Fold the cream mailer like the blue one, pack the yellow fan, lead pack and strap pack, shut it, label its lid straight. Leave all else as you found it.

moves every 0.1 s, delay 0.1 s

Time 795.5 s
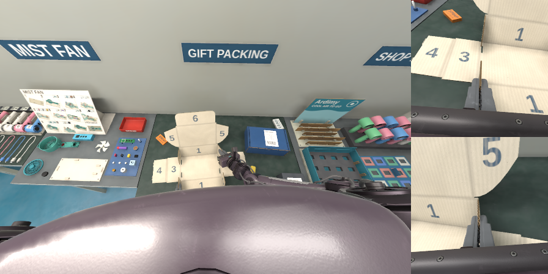C560 R521694337464558573593513536002e600606261 L463696286494558581599496511002e407615219 E494560

R498500509483502497500 L500498509480501501500
R497500508484503496500 L500499509481501501500
R496501508484504495500 L500499508481502501500
R496502507484505494500 L500500508482502501500
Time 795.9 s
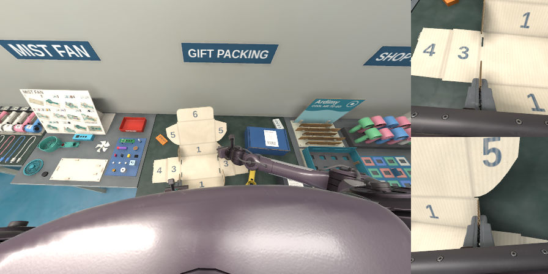C560 R520694341469577556594517529002e600604267 L463695291493578563600501510002e401612223 E494560

R496502507485505492500e478506521 L500501507483502501500
R496502506486505491500 L500501506484502500500
R497501504489505492500 L500501505487502500500
R498501502493503495500 L499501502491501500500
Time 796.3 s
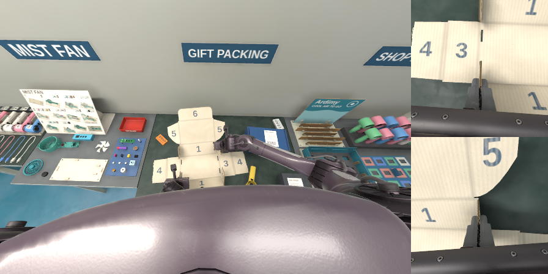C560 R519695345485592536598510517002e589607276 L464694294494592539600504506002e401612223 E494560

R499500500497501498500 Le504502498
L499501498498500500500
R500499499500500500500 L500501498
hold
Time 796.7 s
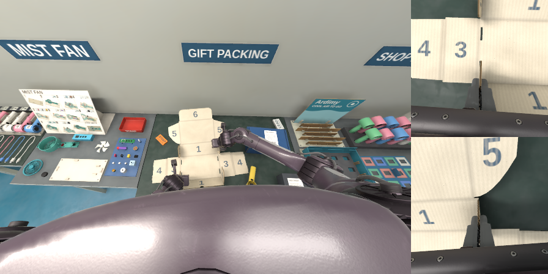C560 R519695345488594532599508514002e587607277 L463694295494594535600505505002e401612223 E494560

hold
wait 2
R499499500
R498500501
hold
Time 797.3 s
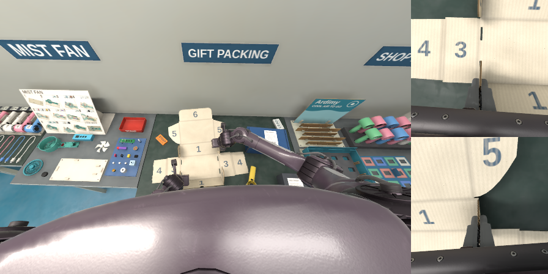C560 R518695345488594531599508514002e586608277 L463694295494594535600505505002e401612223 E494560

hold
R500500499501500500540 L501501501495501500500
R500498499500500500540 L500502503491501499500
R501488495500501500540 L500502506487500499500
